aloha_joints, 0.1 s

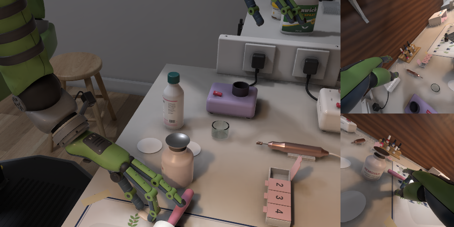R joints -5 39 -17 134 15 -45 -13, 572 -304 4, 19 -5 -98, 94 -26 20, 45, tips 22 74 138, 27 162 112, 6 108 144. L joints 4 37 27 92 -55 26 23, 730 65 238, 8 -4 -100, -88 47 -9, 61, tips 25 -87 131, 27 -158 117, 5 -169 124. Torso joints 414. Camera 783 -752 513, -22 81 -54, 97 26 0
[0.073, 0.653, 0.471, 1.602, -0.963, 0.455, 0.398, 0.52, 0.025, -0.087, 0.131, 0.027, -0.158, 0.117, 0.005, -0.169, 0.124, -0.079, 0.687, -0.305, 2.336, 0.255, -0.792, -0.226, 0.38, 0.022, 0.074, 0.138, 0.027, 0.162, 0.112, 0.006, 0.108, 0.144, 0.414]

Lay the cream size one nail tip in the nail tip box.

[0.073, 0.654, 0.471, 1.601, -0.963, 0.455, 0.398, 0.52, 0.025, -0.088, 0.131, 0.027, -0.158, 0.117, 0.005, -0.169, 0.125, -0.078, 0.692, -0.304, 2.334, 0.256, -0.793, -0.224, 0.38, 0.023, 0.076, 0.137, 0.027, 0.162, 0.112, 0.006, 0.108, 0.144, 0.414]
